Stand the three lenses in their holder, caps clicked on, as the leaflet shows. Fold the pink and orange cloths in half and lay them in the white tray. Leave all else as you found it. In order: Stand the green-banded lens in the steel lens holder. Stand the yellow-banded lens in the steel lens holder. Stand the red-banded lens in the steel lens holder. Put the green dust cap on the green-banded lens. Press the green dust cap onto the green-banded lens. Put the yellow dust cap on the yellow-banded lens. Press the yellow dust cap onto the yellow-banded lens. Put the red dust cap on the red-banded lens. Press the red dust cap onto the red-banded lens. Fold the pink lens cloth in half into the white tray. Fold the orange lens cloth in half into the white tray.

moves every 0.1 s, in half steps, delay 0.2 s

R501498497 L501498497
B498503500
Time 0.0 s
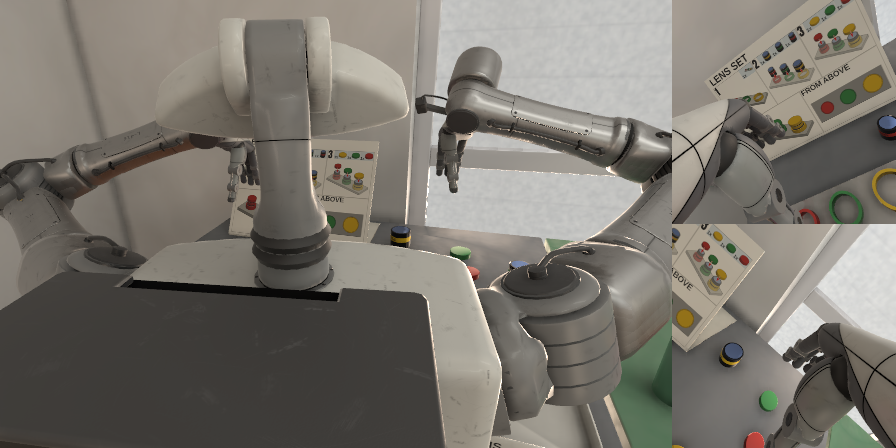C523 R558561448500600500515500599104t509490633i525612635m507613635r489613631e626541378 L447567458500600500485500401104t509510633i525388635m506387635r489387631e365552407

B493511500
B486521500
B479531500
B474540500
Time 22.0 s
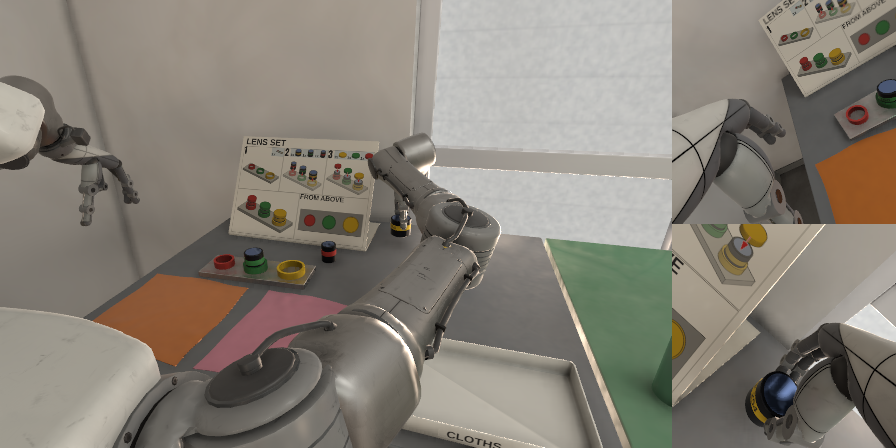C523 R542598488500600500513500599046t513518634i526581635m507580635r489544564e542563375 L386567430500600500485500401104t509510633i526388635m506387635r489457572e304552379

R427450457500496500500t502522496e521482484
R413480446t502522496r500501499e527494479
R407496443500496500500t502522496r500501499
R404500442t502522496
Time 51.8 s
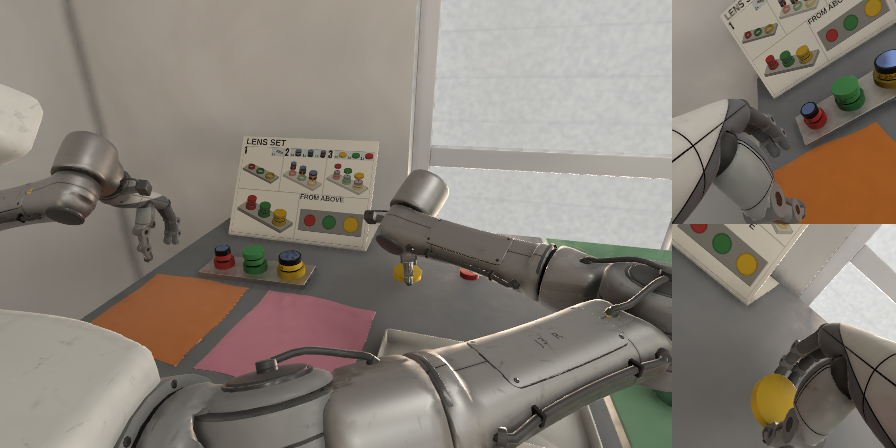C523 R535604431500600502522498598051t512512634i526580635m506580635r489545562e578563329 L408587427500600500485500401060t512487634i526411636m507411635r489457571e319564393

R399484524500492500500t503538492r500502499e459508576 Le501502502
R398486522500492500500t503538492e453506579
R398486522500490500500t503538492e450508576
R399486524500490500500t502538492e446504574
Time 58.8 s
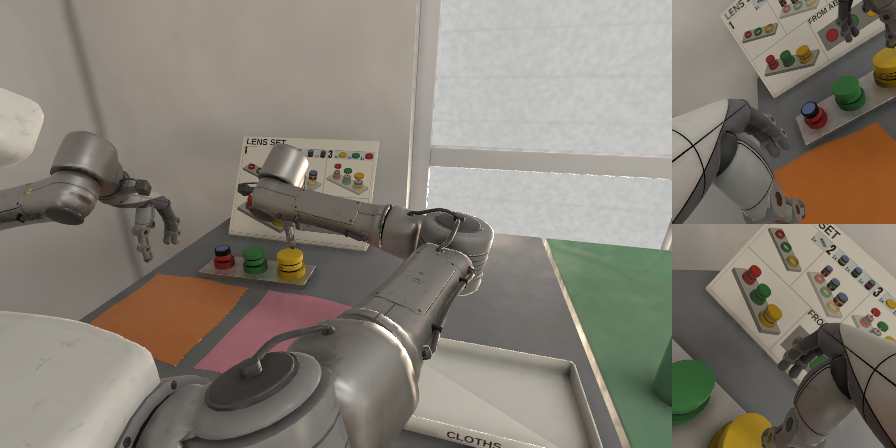C523 R472596459501600510503490600069t512509634i526594636m507594635r489543571e541567375 L408587427500600500485500401060t512487634i526411636m507411635r489457571e319564392

R592502485498506501500t500501500i500500499r500500501 L429498506
R603504484498506501500t500508500i500496500m500495500r500500499e558494451 L438498506
R605504485498504501500t500499500i500498500m500499500r501500500 L457500505
R605504485498504501500t500498500 L479500502
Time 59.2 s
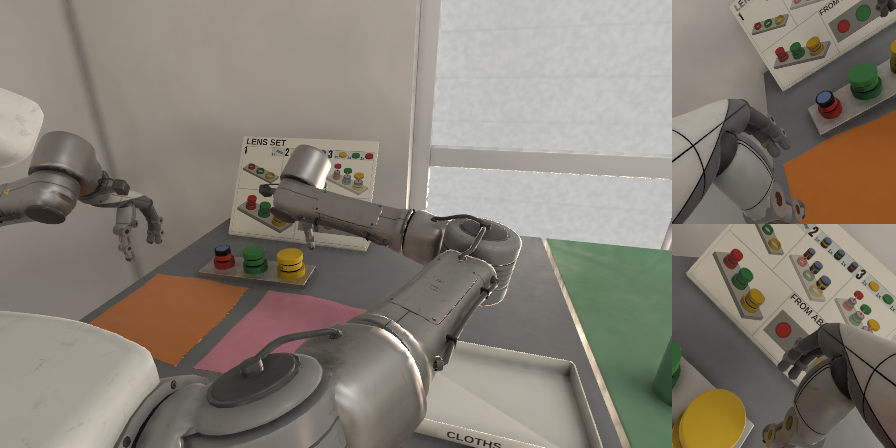C523 R486597457501600509506491599065t512511634i526593636m507592635r489543571e550567369 L396587429500600500485500401060t512487634i526411636m507411635r489457571e309563384

R606504487497506499500r500500501
R605506485497506499500
R605504485498506501500
R605504485498506501500
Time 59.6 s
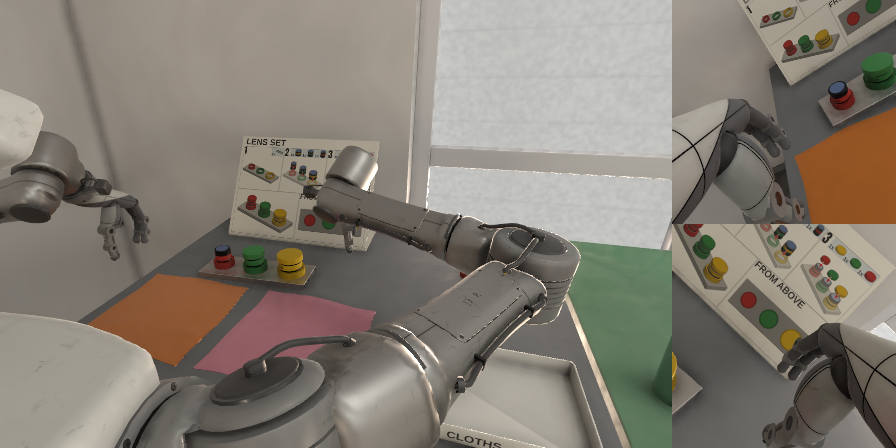C523 R508598455501600508509492599063t512511634i526590636m507590635r490543571e562566357 L390587429500600500485500401060t512487634i526411636m507411635r489457571e304563380

R605504485497506499500e530488455
R605504485497506499500e527486456
R604504483497506499500e526490459
R604504483498506501500e522494461
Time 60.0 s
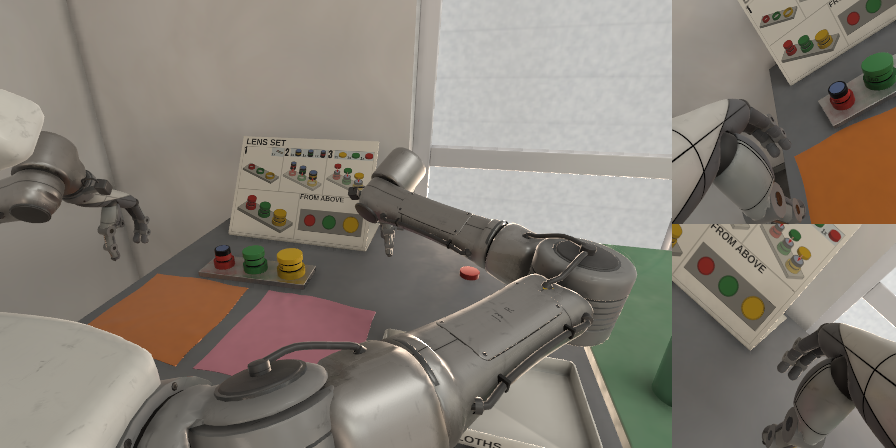C523 R531599452501600506513494599063t512511634i526590636m507591635r489543572e570564346 L390587429500600500485500401060t512487634i526411636m507411635r489457571e304563380

R605504485498506501500e516492467
R605504485497506499500
R603506484497506499500
R595514486499506498500
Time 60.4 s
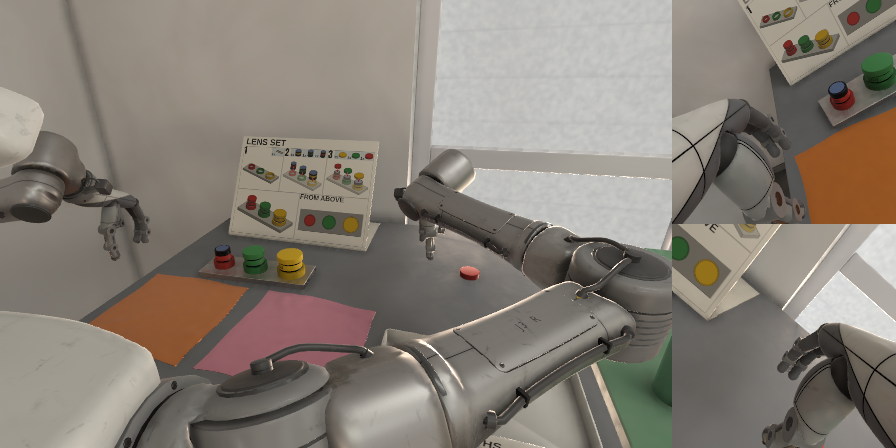C523 R553601449500600504517496598063t512511634i526590636m507591635r489543572e575562336 L390587429500600500485500401060t512487634i526411636m507411635r489457571e304563380

R580526489499506498500
R550534492
R522536495500502500500
R505522497500502500500
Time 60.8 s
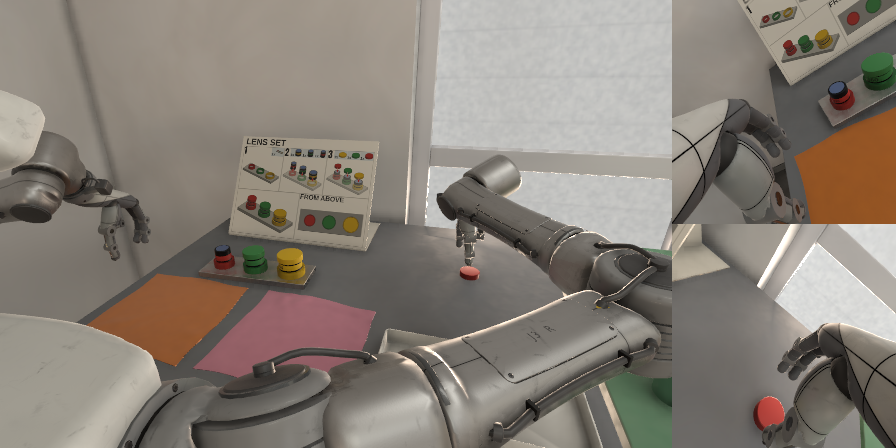C523 R574604446500600502521498598063t512511634i526590636m507591635r489543572e577562332 L390587429500600500485500401060t512487634i526411636m507411635r489457571e304563380

hold
hold
hold
hold
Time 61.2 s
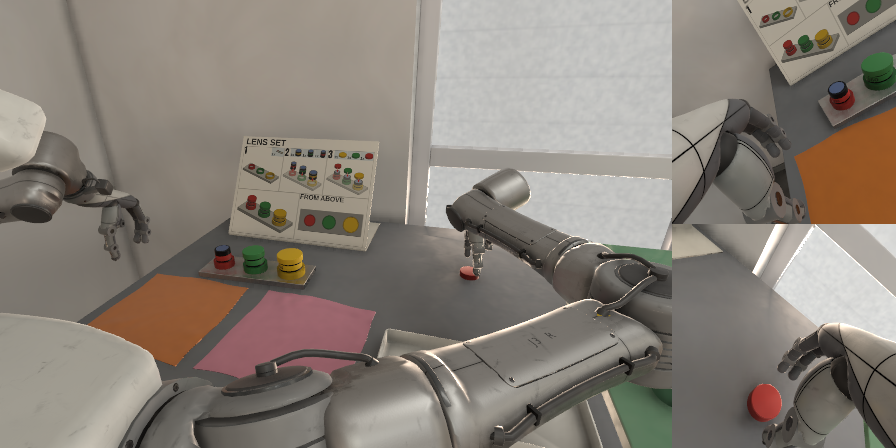C523 R577610446500600502523498597063t512511634i526590636m507591635r489543572e578564331 L391587429500600500485500401060t512487634i526411636m507411635r489457571e304563380

hold
R496496500
L499500498
hold
hold
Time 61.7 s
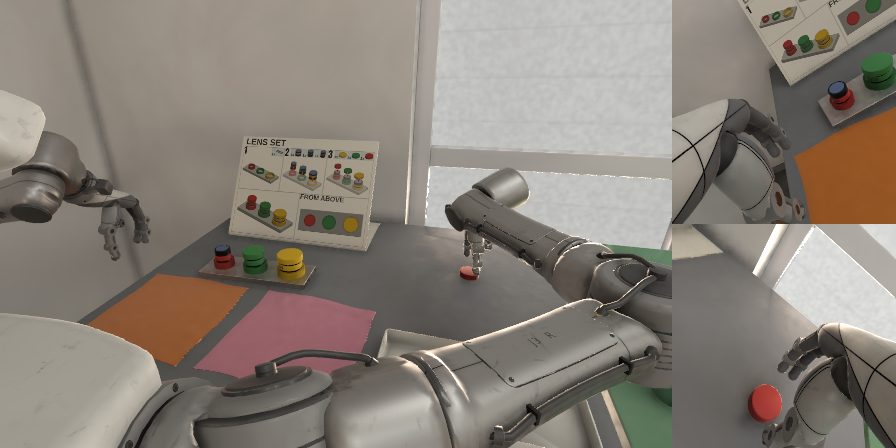C523 R576609446500600502523498597063t512511634i526590636m507591635r489543572e577564331 L391587429500600500485500401060t512487634i526411636m507411635r489457571e304563380

hold
R497512499t501503500i500497500m500496500
R498528501t501505500i500495500m500495500
R499534503t501505500m500495500
R499528503t501504500i500495500m500495500
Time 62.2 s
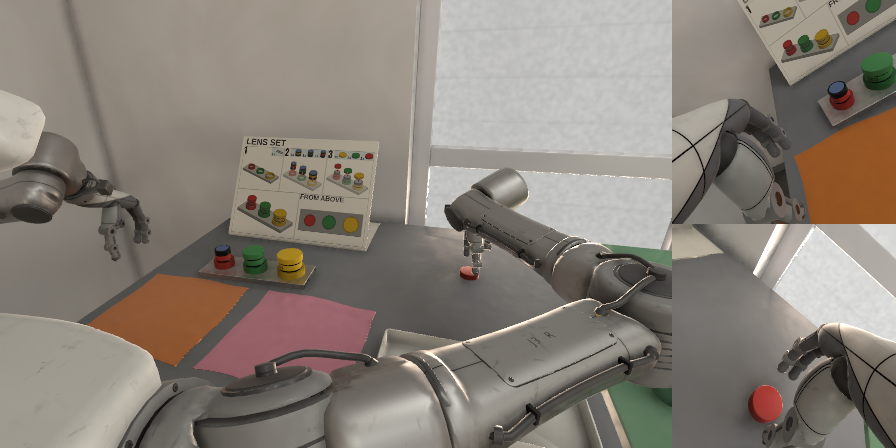C523 R576610446500600502523498597063t512511634i526590636m507590635r489543572e577565331 L391587429500600500485500401060t512487634i526411636m507411635r489457571e304563380

R498516501t501504500i500495500m500495500
R497504499t501504500i500495500m500495500
Ri500495500m500495500
Rt501504500i500495500m500495500
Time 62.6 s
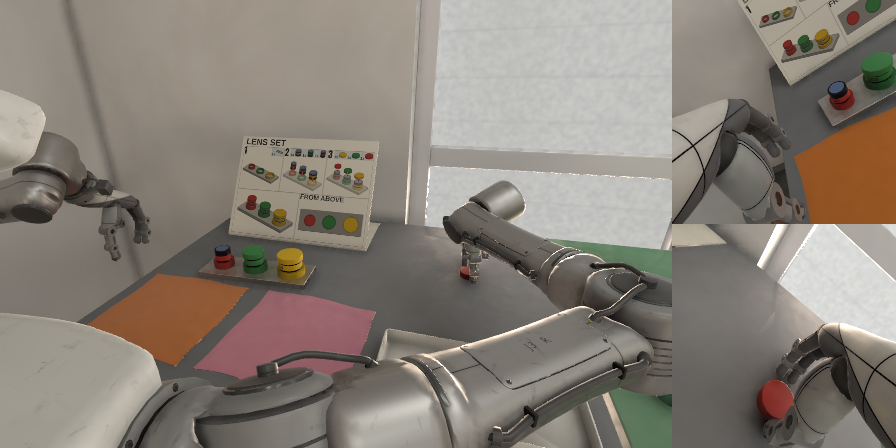C523 R576616447500600502523498597051t513516634i526583636m507583635r489543572e577567332 L391587429500600500485500401060t512487634i526411636m507411635r489457571e304563380

Rt501505500i500495500m500495500
Ri500494500m500495500
Rt501506500i500494500m500495500
Ri500494500m500495500
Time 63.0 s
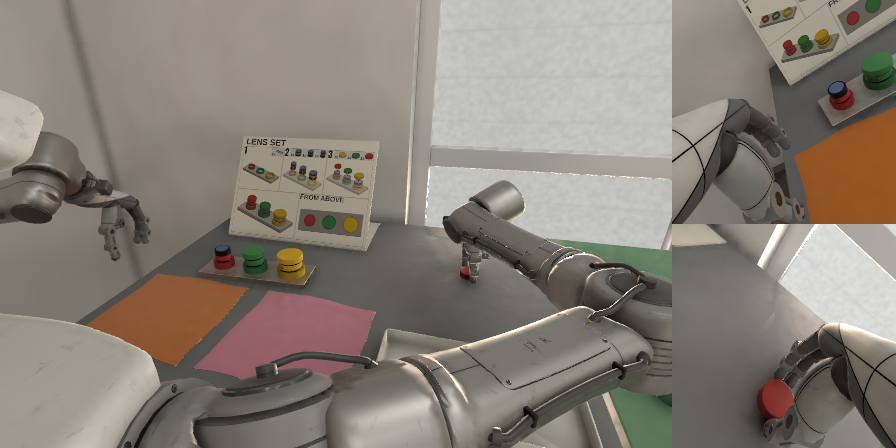C523 R576616447500600502523498597044t513516634i526577636m507577635r489543572e577567332 L391587429500600500485500401060t512487634i526411636m507411635r489457571e304563380

Rt500502500i500499500m500495500
Rm500495500
Rt501510499i499495499m500497499r500500499
Rt502524495i498488497m500492496r500500497
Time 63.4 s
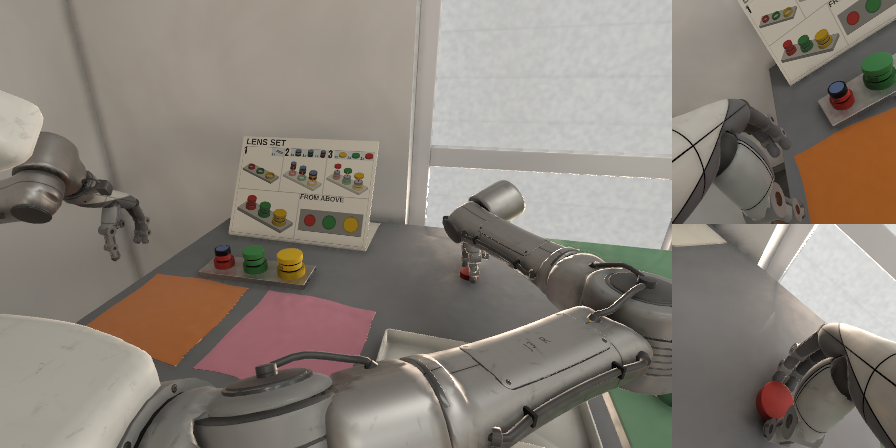C523 R576616447500600502522498597039t513516634i526573636m507571636r489543572e577567332 L391587429500600500485500401060t512487634i526411636m507411635r489457571e304563380

Rt504536491i498483495m499487494
Rt504539489i498484494m499486493r500500497
R499498498t504538489i498482494m499485494r500500497
R499480498t504538489r500500497
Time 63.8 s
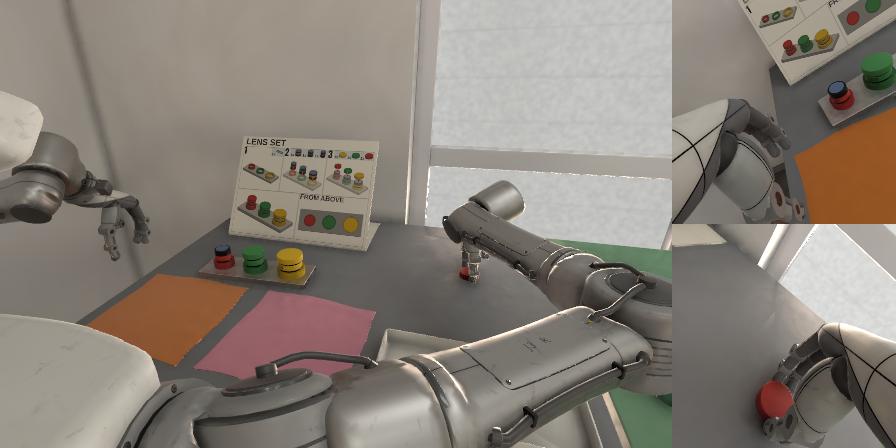C523 R576616447500600501522498597035t513518634i526571635m507569635r489543569e577567332 L390587429500600500485500401060t512487634i526411636m507411635r489457571e304563380

R496454500t504537489r500500497e498478505
R479424500t502530493i497485496m500488496r500501497e497466508
R457410500t502527494i497486496m500489496r500501497e492464515 Le502502504
R429422503500498500500t502527494r500501497
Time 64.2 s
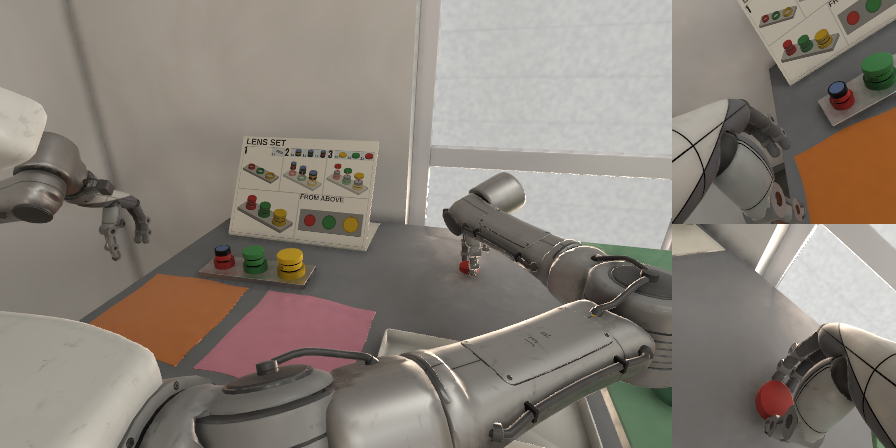C523 R576610447500600502523498597035t513519634i527571636m506570635r489543565e577565332 L391587430500600500485500401060t512487634i526411636m507411635r489457571e304563380

R411444506500494500500t502528493i497484495m499488495r500501497
R395470508500494500500t503532492i497483494m499486494
R390488506500494500500t503535490i497481493m499485493r500501499
R388496507500492500500t503537489i497480493m500484493r500502499 L499498498
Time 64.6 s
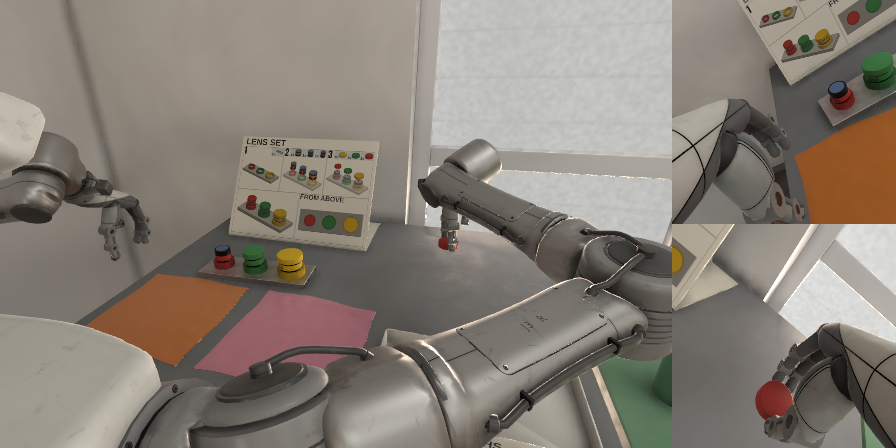C523 R560596448500600502520498598035t513519634i526572636m507570635r489545561e576559335 L390587430500600500485500401060t512487634i526411636m507411635r489457571e304563380

R387498508498492501500t503537489
R388498507498494501500t503537490e469508553
R388496507500494500500t503537490e470504550
R388498507500492500500t503537489e466504552
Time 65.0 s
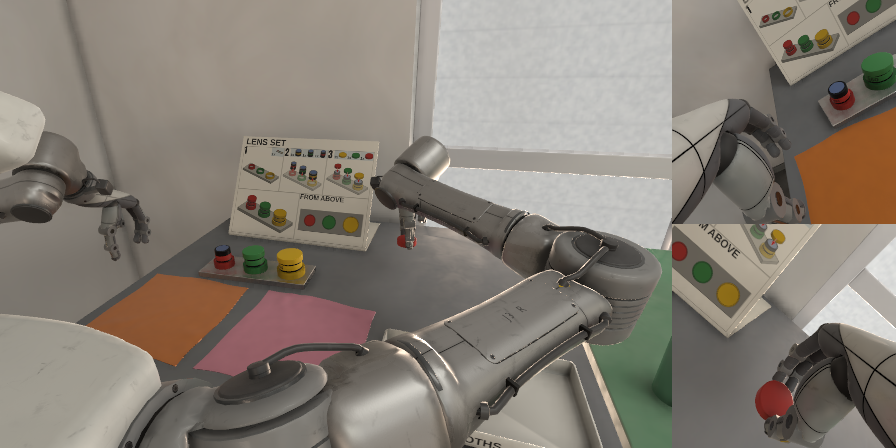C523 R536596450500600502516498599035t513519634i526571636m507570635r489547560e571561343 L391587430500600500485500401060t512487634i526411636m507411635r489457571e304563380

R388498507501492502500t503537489
R388498507501492502500t503537489
R388498507500494500500t503537489
R388498507500494500500t503537489
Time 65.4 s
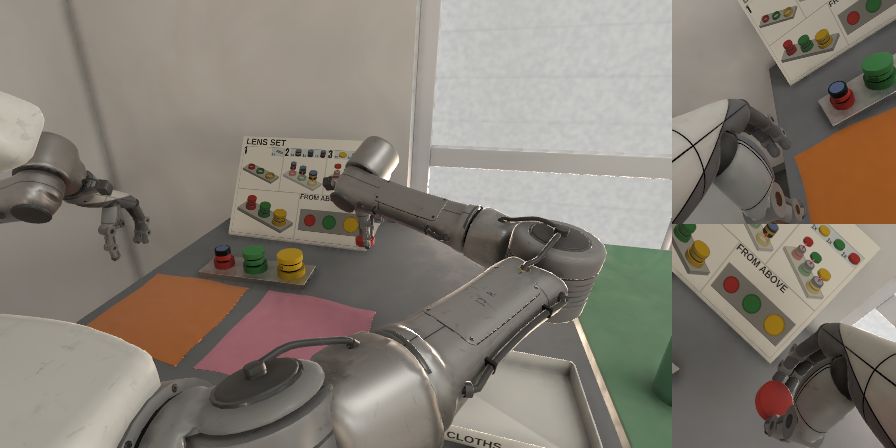C523 R512595452500600502510498599035t513519634i526571636m508570635r489547560e564562354 L390587430500600500485500401060t512487634i526411636m507411635r489457571e304563380

R389498509500492500500t503537489
R391498508500492500500t503537489e438498558
R390496506501494502500t503534491i498483495m499487495
R390496506501494502500t502529493i498485496m499489496
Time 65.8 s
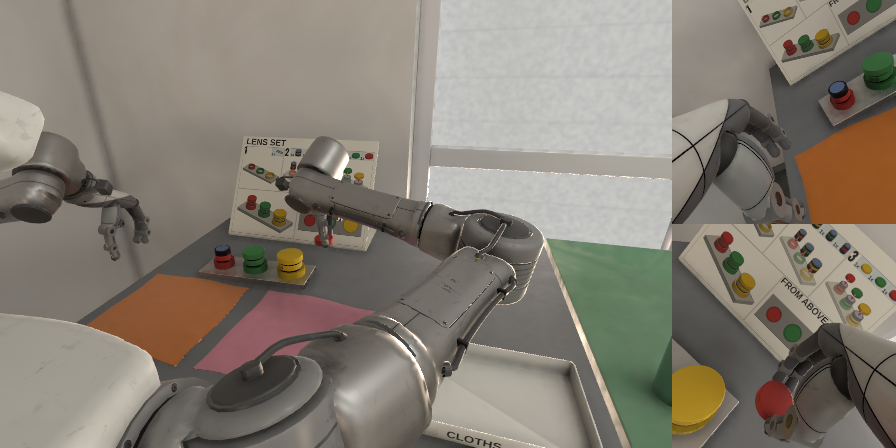C523 R488595454500600502505498600035t513519634i526571636m508570635r489547560e553564366 L390587430500600500485500401060t512487634i526411636m507411635r489457571e304563380

R390500506500492500500t502527494i498486496m499490496
R390498506500492500500t502527494m499489496
R390498506501494502500t502527494
R391496508501494502500t502527494e416492542
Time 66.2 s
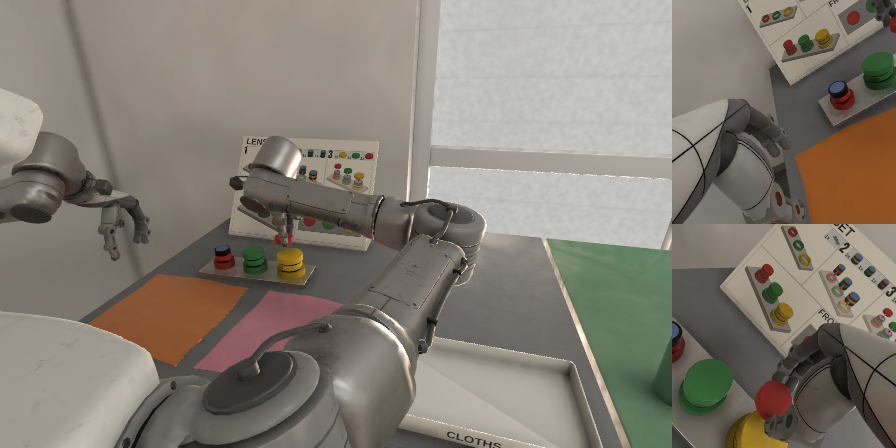C523 R465595456500600502500498600035t513519634i526571636m507570635r489547560e539564377 L390587430500600500485500401060t512487634i526411636m507411635r489457571e304563380

R393498507500494500500t502527494
R395498506502492499500t502529493i497484495m499488495
R403500504503494501500t502532492i497483495m499487495
R433512501501496502500t503535490i497481494m499485494
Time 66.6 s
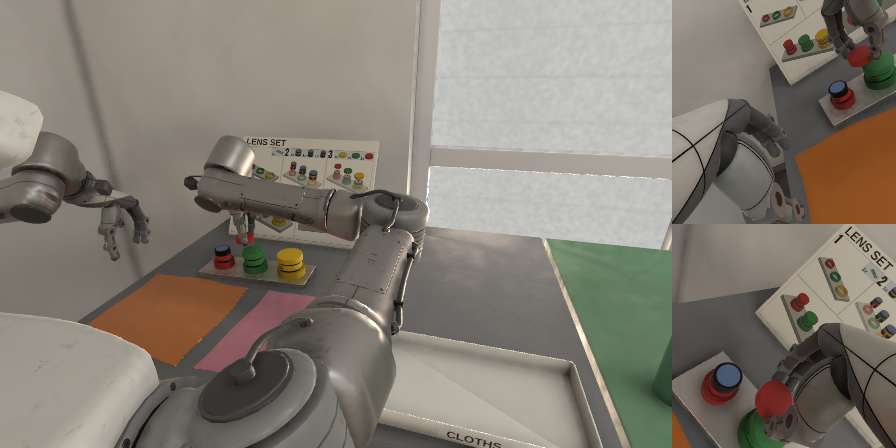C523 R441595458500600501496499600035t513519634i526571636m507570635r489547560e521562386 L390587430500600500485500401060t512487634i526411636m507411635r489457571e304563380

R464522501501498502500t503537489i497480493m499485493
R488518499t503537489
Rt502529493i497484495m500488495
Rt502526494i497485495m501490496
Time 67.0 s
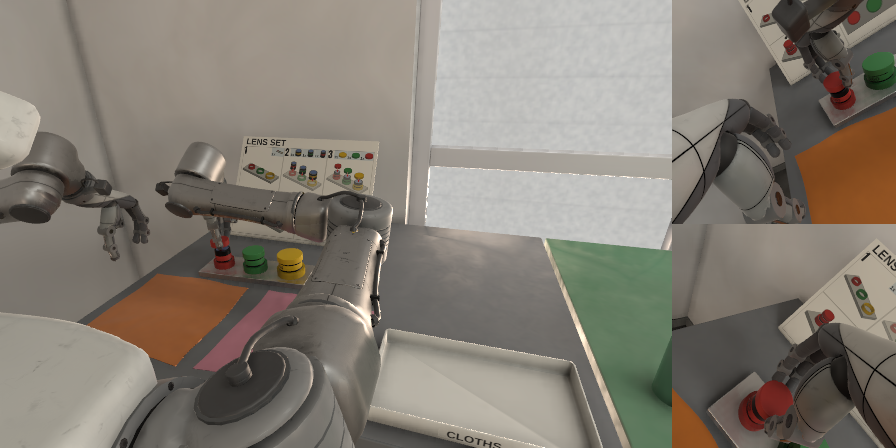C523 R428599459500600501493499600035t513520634i526571636m506570635r489547560e508564389 L390587430500600500485500401060t512487634i526411636m507411635r489457571e304563380

Rt502527494
Rt502527494
Rt502527494
R505498497t502527494
R505498497t502528494
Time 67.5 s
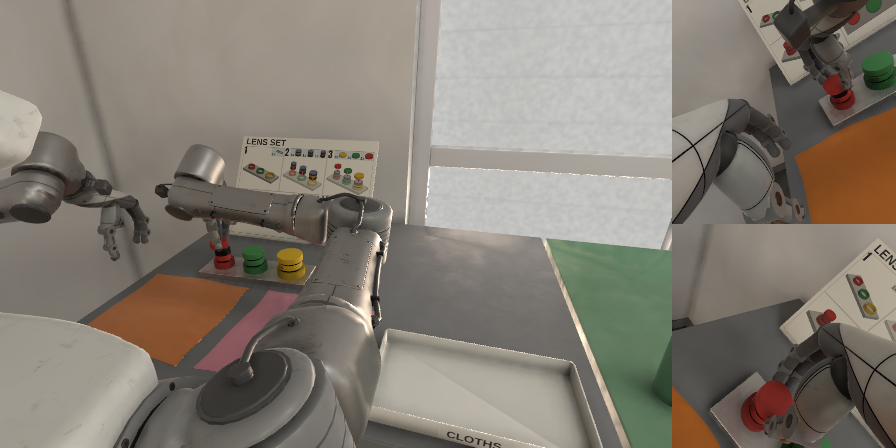C523 R428599459500600502493498600035t513519634i526571636m507570635r489547560e508564389 L390587430500600500485500401060t512487634i526411636m507411635r489457571e304563380

R505498497t502528494
Rt502528494
Rt502528494i498486496
Rt502528494
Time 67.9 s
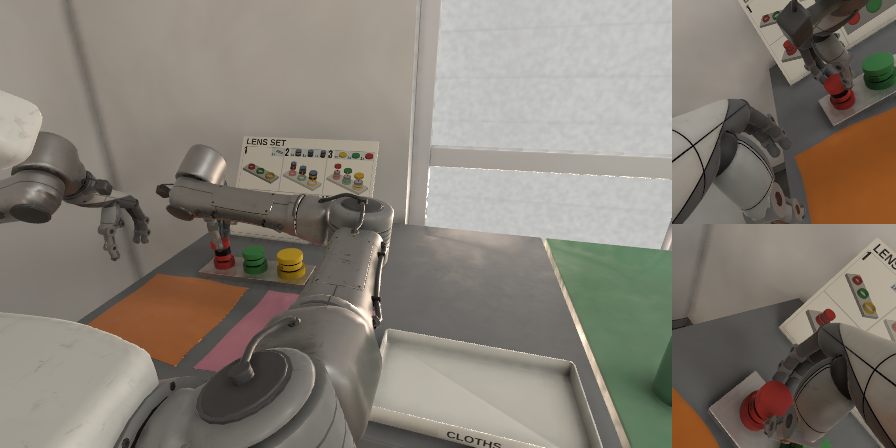C523 R428599459500600502493498600035t513519634i526571636m507570635r489547560e508565389 L390587430500600500485500401060t512487634i526411636m507411635r489457571e304563380

R503500501t502528494
R503506505499500503500t501527493
R504510507t501527493
R504510503t501527494
R504510498t501527494
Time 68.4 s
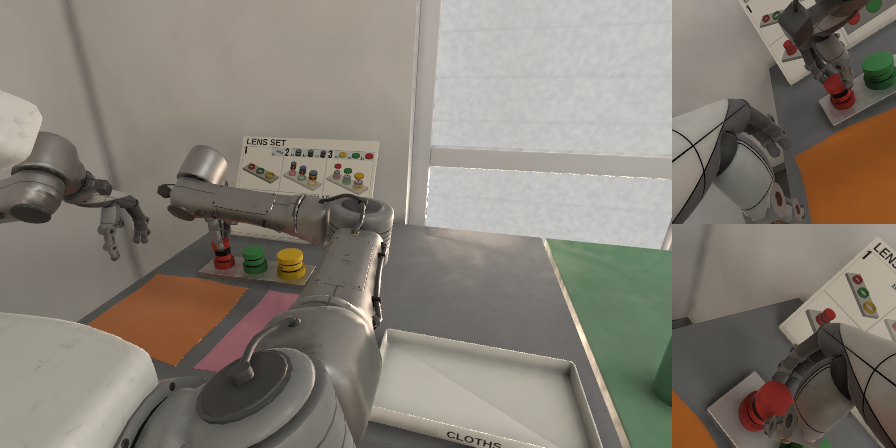C523 R429600460499600502493498600035t513519634i526571636m507570635r489547560e508565389 L390587430500600500485500401060t512487634i526411636m507411635r489457571e304563380

R503512496t501527494
R501510497t501527494
R501508497t501527494
R502506499t501527494
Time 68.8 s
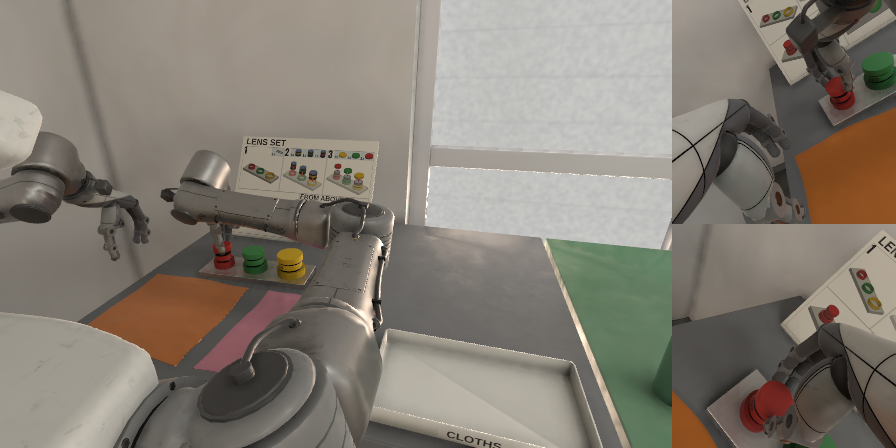C523 R429602460499600501493499600035t513519634i526571636m507570635r489547560e508567389 L390587430500600500485500401060t512487634i526411636m507411635r489457571e304563380

Rt502531493i498484495m499488496
Rt502534491i497482494m499487495
Rt503537489i497481493m499486494
Rt503537489
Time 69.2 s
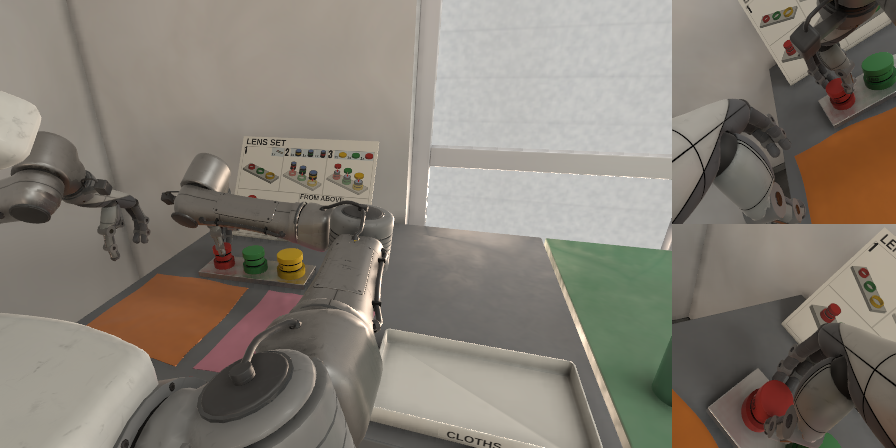C523 R429603461499600502493498600035t513519634i526571636m507569635r489547560e508568389 L390587429500600500485500401060t512487634i526411636m507411635r489457571e304563380

Rt501521496i498489497m499492497
R501498497t500502500i500499500m500499500
R501496497t500499500i500501500m500501500
R503496496i500501500
R503494496t500500499i500501500m500501500
Ri500501500m500501500
R501486497t499497500i500504500m500505500
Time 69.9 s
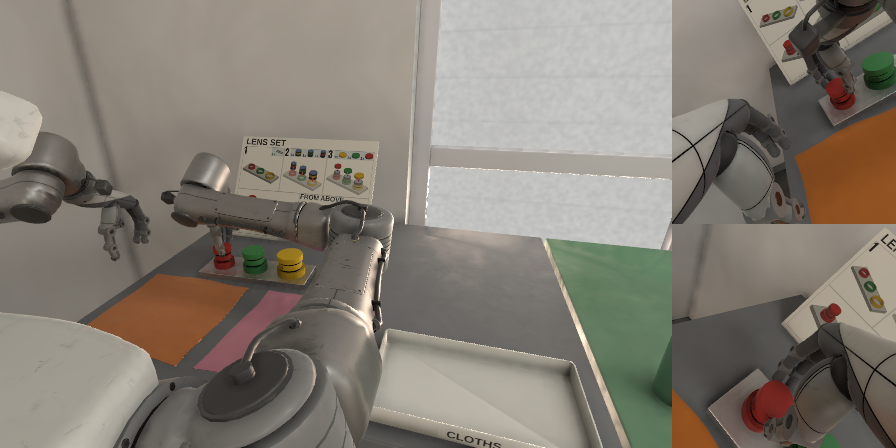C523 R429603460499600501493499600039t513517634i527572636m507571635r489547560e508568389 L390587430500600500485500401060t512487634i526411636m507411635r489457571e304563380

R501470497503500501500t499494500i499511500m500513500r500498505e500480500
R501462506506500499500i499512500m500513500r500497507
R501472524511500499500t500498500r500497507
R498490535511500499500t500502500r500499506
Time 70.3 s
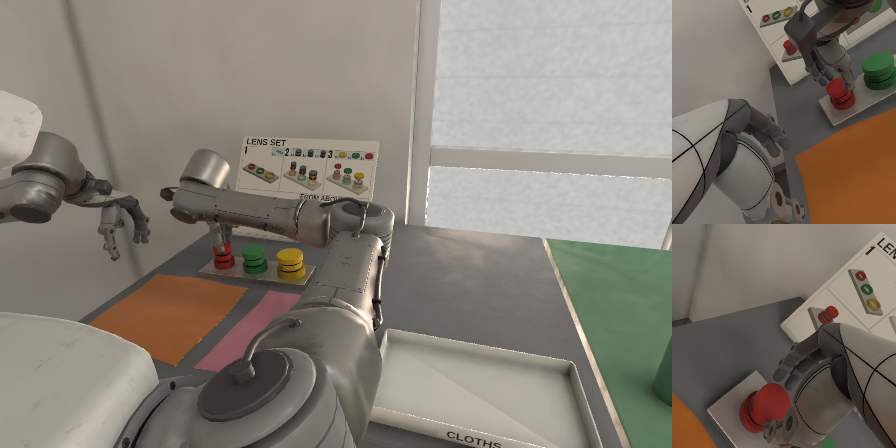C523 R429600461498600502493498600047t513514634i526577636m507577635r489547561e509565389 L390587430500600500485500401060t512487634i526411636m507411635r489457571e304562380

R499504532509500500500t501503500r500499504
R500512521t501504500r500500503
R501516506
R500516500503500501500
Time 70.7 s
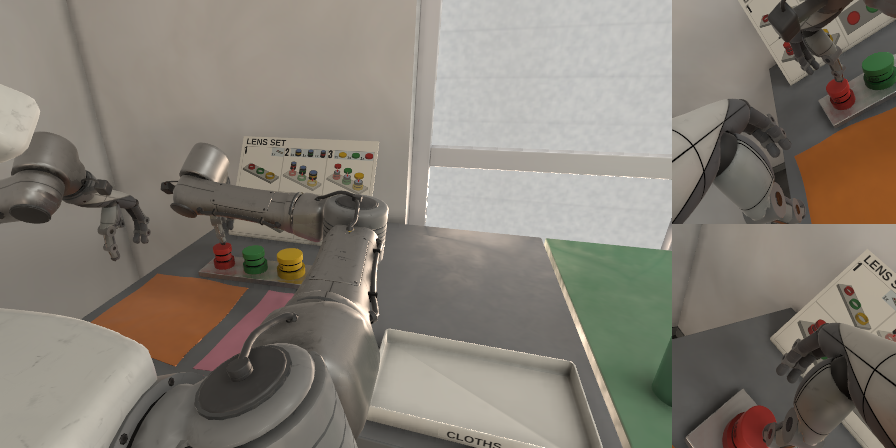C523 R428597467499600509493491599056t512513634i526586636m507586635r489544570e506564390 L390587430500600500485500401060t512487634i526411636m507411635r489457571e304562380

R501520497
R502528499
R502532499t500501501
R503534501t500501501
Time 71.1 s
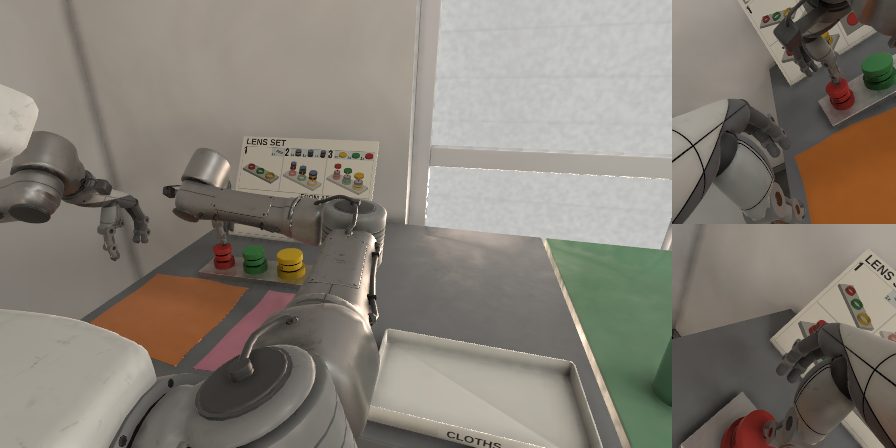C523 R428599468499600510493490599054t513515633i526586636m507586635r489544571e505566390 L390587429500600500485500401060t512487634i526411636m507411635r489457571e304562380

hold
R501526502
R501512502t500500502
R502498499
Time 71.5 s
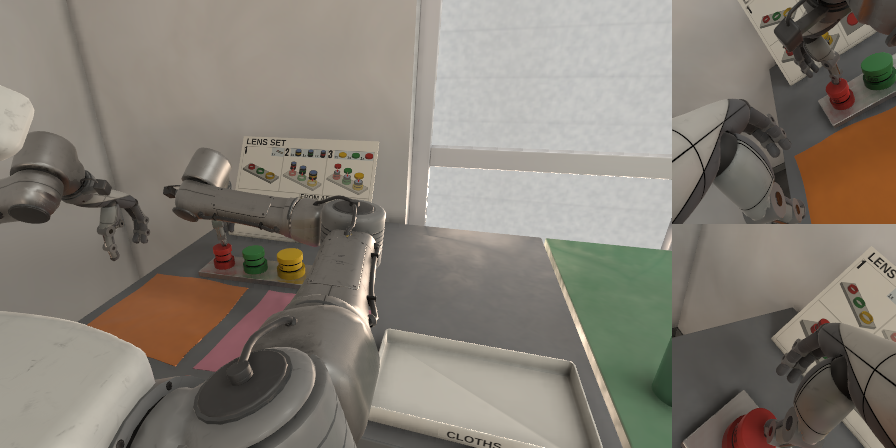C523 R428600468499600508492492599053t513516633i526586636m507586635r489544571e505566390 L390587429500600500485500401060t512487634i526411636m507411635r489457571e304562380

R502482499
R503474496
Rt500501499
Rt500500499
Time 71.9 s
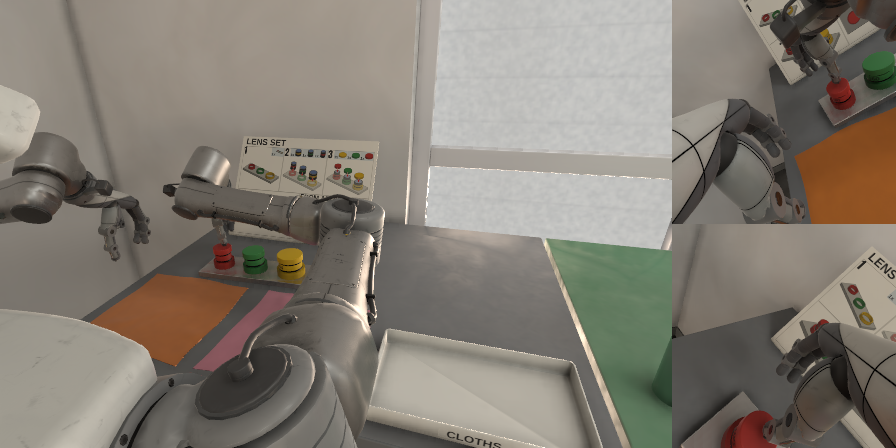C523 R428599469499600508493492599054t513516635i526586636m507586635r489544571e505565390 L390588430500600500485500401060t512487634i526411636m507411635r489457571e304563380

hold
hold
R515496485500502500500t501503500i500496500m500497500e512494501 Lt501497500i500503500m500503500
R530494471497504499500i500498500m500499500 Lt501495500i500505500m500505500
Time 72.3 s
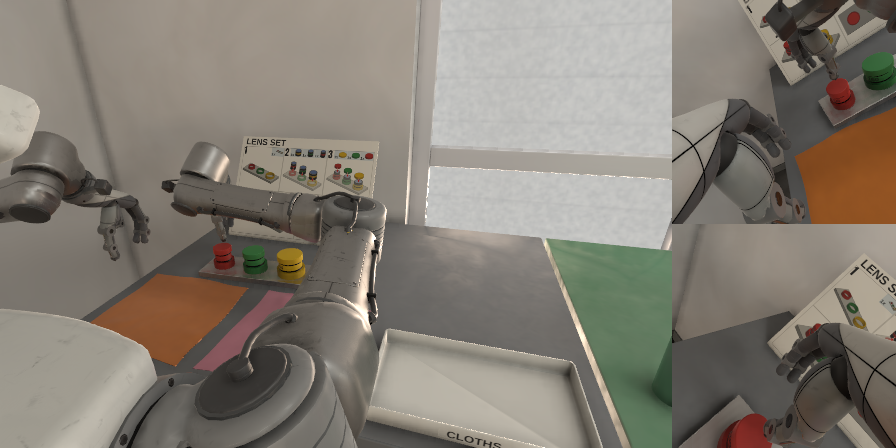C523 R428596468499600510493490599053t513517634i526586636m507586635r489544571e505564390 L390587430500600500485500401060t512487634i526411636m507411635r489457571e304562380

R548492454496508500500t501514498i499493499m500494499r500500498 Li500505500m500505500
R560494443494510501500t500502500i500497500m500498500r500500501 L506498499t501496500i500505500m500505500
R570494436494510501500t500505499i500496499m500497499r500500501 L521502505t501496500i500504500
R574494434493510499500t499495501i501500500m500500501e568498478 L541508514
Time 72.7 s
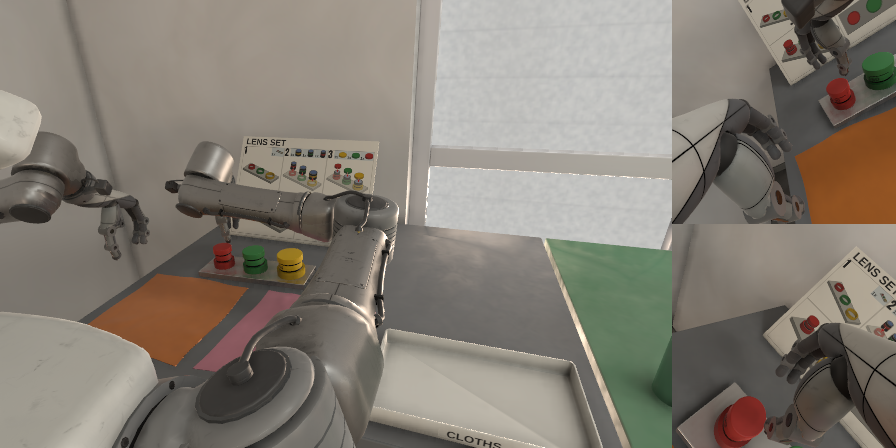C523 R434596463500600509496491600046t514521634i525583636m507583635r489544571e512564388 L390587430500600500485500401052t513483634i526416636m507416635r489457571e304563380

R574494434493512499500e566496474 L566512526500498500500t501489499i499506499m500505499r500500498
R574494434491512500500e565492473 L583516533t500499500i500500499m500501500r500500501
R570494436491510500500t500499500i500501500 L591518536i500499500r500500501
R561492441493510499500 L586518534502498499500
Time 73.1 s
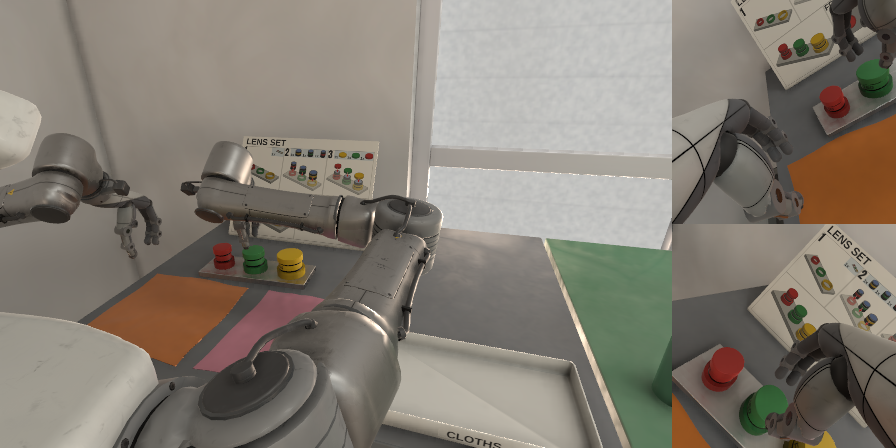C523 R448594450500600506504495600042t514522634i526580635m507581635r489544571e527564383 L398589433500600500486500401042t514478634i526420635m507420635r489457571e311565387

R548494454495508498500 L568512525502498499500m500499500
R532496467495506498500 L547508516
R516498483 L522504507
R505498493 L505500502
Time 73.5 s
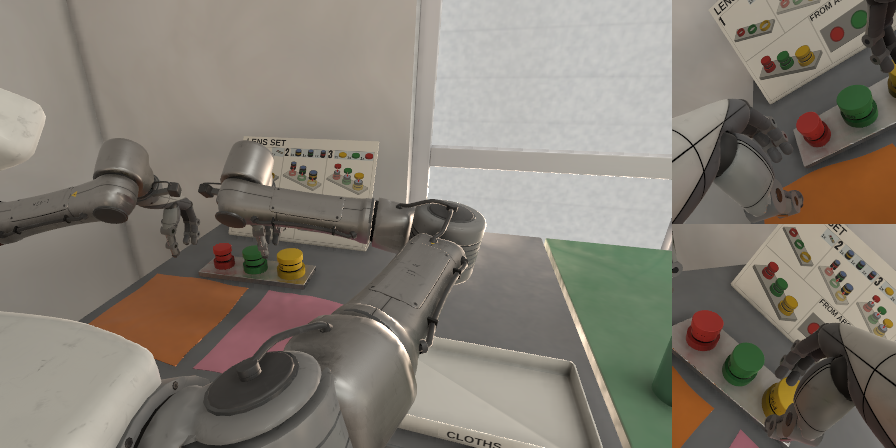C523 R461593438500600502511498599044t514521634i526581635m507581636r489544572e539563377 L415593440500600499487499401043t514479634i526419635m507420635r489457571e328569397

hold
hold
hold
L501498497
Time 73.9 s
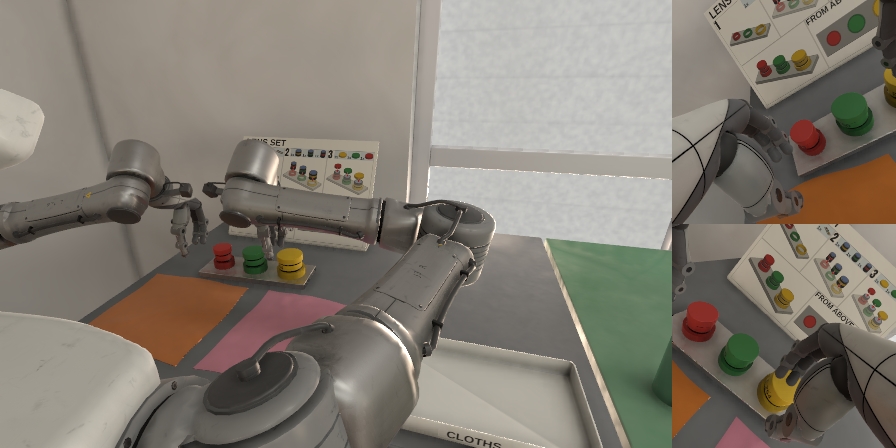C523 R464593436500600500513500599044t514521634i526581635m507581636r489544572e541563376 L418593442500600500487500401043t514479634i526419635m507419635r489457571e331570399

R499500498
L503498496
hold
R499498498
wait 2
B496499496
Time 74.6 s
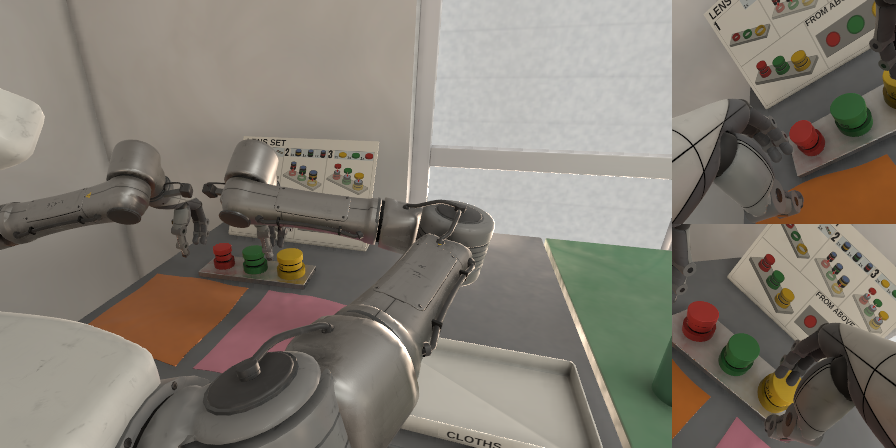C523 R463593436500600500513500599044t514521634i526581635m507581636r489544572e541563376 L419593442500600500487500401043t514479634i526419635m507419635r489457571e331570399

B485496485
B470493470
B456490456
R504492486 B447489448
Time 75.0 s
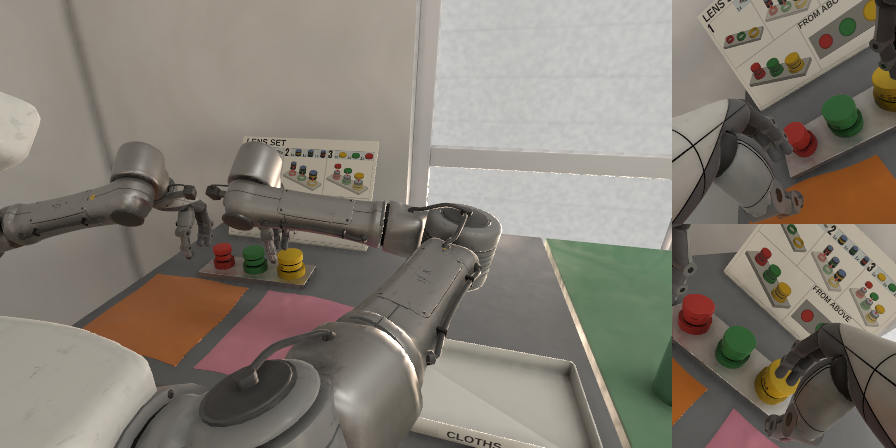C523 R468594432500600499515501599044t514521634i526581635m507581636r489544572e543563371 L423594439501600499484499401043t514479634i526419635m507419635r489457571e333570398

B445488446
B450489449
B459491458
B472494472
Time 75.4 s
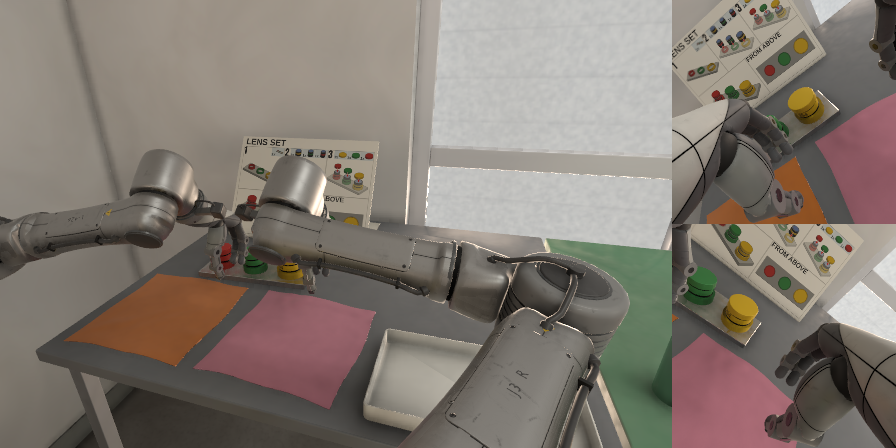C523 R491593399500600500530500595044t514521634i526581635m507581636r489544572e555563333 L448593413500600500469500405043t514479634i526419635m507419635r489457571e352569389

B488497487
hold
hold
hold
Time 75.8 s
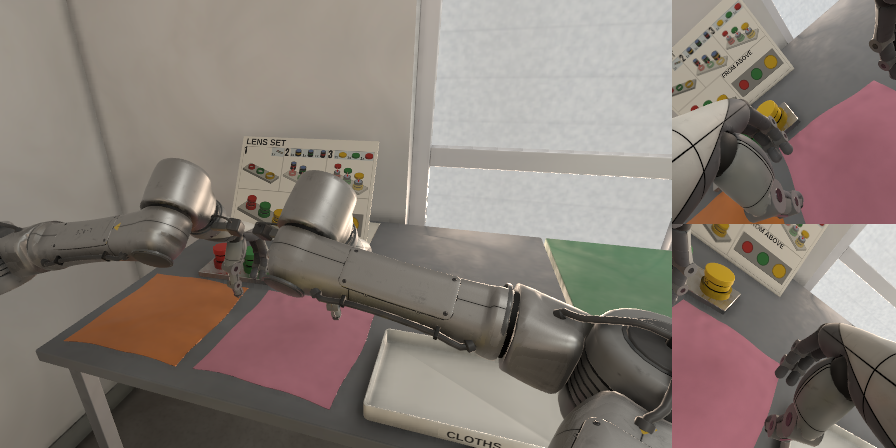C523 R500593385500600500537500593044t514521634i526581635m507581636r489544572e560563308 L458593401500600500463500407043t514479634i526419635m507419635r489457571e363570382

hold
hold
hold
hold
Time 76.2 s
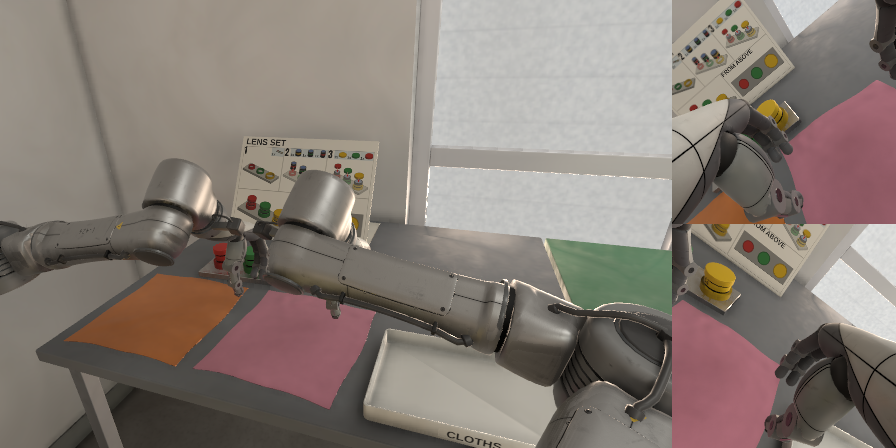C523 R500593386500600500537500593044t514521634i526581635m507581636r489544572e560563309 L458593402500600500463500407043t514479634i526419635m507419635r489457571e363570383

R499518498 L499518498
R500538496 L498536496
R500556496502500499500 L497556495502500499500
R498566496 L498568496
